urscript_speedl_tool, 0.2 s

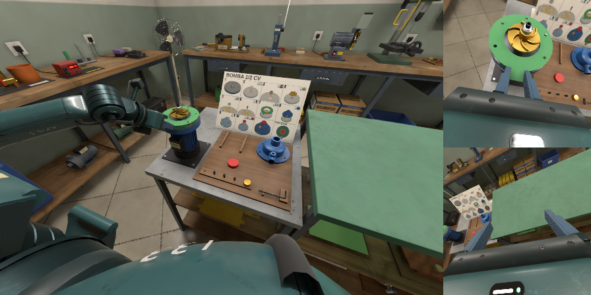R 535 13 -84, 26 50 82, 92 14 -38, 110. L -195 293 434, 25 71 66, 93 -1 -36, 27. Base. Head 20 42. Camera 496, 0 68 74, 100 0 0

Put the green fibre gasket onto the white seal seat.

speedl(in_tool([0.000, 0.000, 0.000, 0.00, 0.00, 0.00]), a=5) # right
rq_move(0) # right
speedl(in_tool([-0.011, 0.000, 0.011, 0.00, 0.00, 0.00]), a=5) # left
rq_move(253) # left
set_base([0.000, 0.000, 0.00])
set_head([0.00, 0.00])
